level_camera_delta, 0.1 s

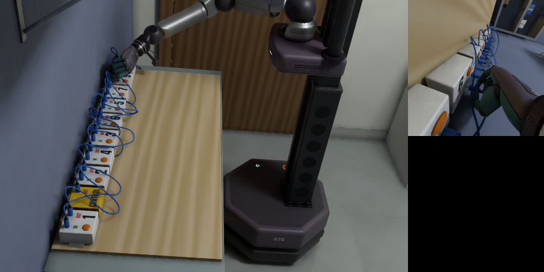R -286 1024 1666, -88 43 -18, 19 -1 -98, 1, tips 17 36 106, 18 58 108, 6 45 63, -10 43 56, -22 41 51. Base. Camera 1111, 5 61 79, 100 -7 0

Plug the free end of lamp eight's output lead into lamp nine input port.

R501520500500500500499t504525483i506475481m500500500r500500500l500500500 B500500500
